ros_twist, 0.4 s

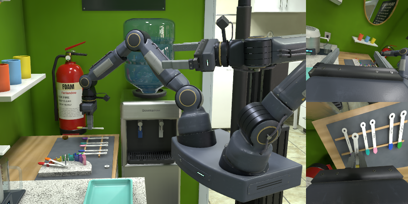R 382 -576 92, 0 0 -100, 51 86 0, 11. L 356 159 500, 69 -72 -7, -67 -68 29, 110. Base. Camera 835 985 600, -44 -87 -24, -89 45 0

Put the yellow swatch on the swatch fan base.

right_twist: {linear: {x: 0.135, y: 0.155, z: 0.045}, angular: {x: -0.01, y: 0.00, z: -0.70}}
right_gripper: {position: 0.000}
left_twist: {linear: {x: 0.000, y: 0.000, z: 0.000}, angular: {x: 0.00, y: 0.00, z: 0.00}}
left_gripper: {position: 0.110}
cmd_vel: {linear: {x: 0.000, y: 0.000}, angular: {z: 0.000}}
